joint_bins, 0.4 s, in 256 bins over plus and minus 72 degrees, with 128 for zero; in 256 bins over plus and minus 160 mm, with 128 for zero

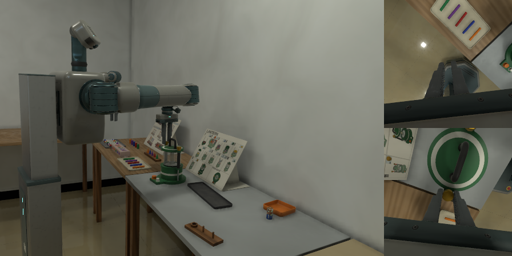R joints 92 -3 -97 77 -87 83 166, 594 139 971, 0 0 -100, -100 -7 0, 25. L joints 109 84 -95 132 100 -99 -89, 393 436 1076, 0 0 -100, 67 -74 0, 16. Torso joints 744. Base. Camera -354 -1345 1348, 60 78 -16, 80 -60 4

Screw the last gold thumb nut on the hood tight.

128 128 128 128 128 128 127 76 128 128 128 128 128 128 128 32 128 128 128 128
